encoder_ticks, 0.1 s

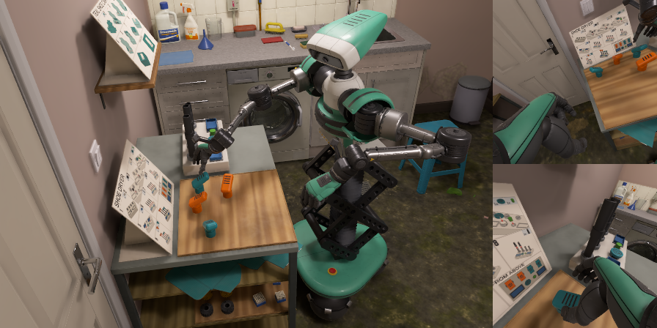R joints 84 0 -83 54 34 -102 142, 649 -39 136, 41 4 -91, 10 -99 0, 60, tips 15 9 124, 21 84 125, 4 84 125, -12 85 122, -28 87 110. L joints 94 124 -81 130 101 -56 10, 336 422 231, 1 -20 -98, -100 -3 0, 29, tips 15 -16 125, 15 -77 126, 7 -44 74, -10 -41 66, -21 -39 59. Torso joints 259. Base. Camera 766 1347 1118, -18 -79 -58, -96 27 -6
3006,2047,1107,2664,2440,883,3660,60,15,9,124,21,84,125,4,84,125,-12,85,122,-28,87,110,3113,3461,1131,3527,3201,1407,2164,29,15,-16,125,15,-77,126,7,-44,74,-10,-41,66,-21,-39,59,259,0,0,2048

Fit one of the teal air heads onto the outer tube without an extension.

2972,1990,1104,2561,2416,903,3714,60,15,9,124,21,85,125,4,85,125,-12,85,122,-27,87,110,3113,3461,1131,3528,3201,1407,2165,29,15,-16,125,15,-77,126,7,-44,74,-10,-41,66,-22,-39,59,259,0,0,2048
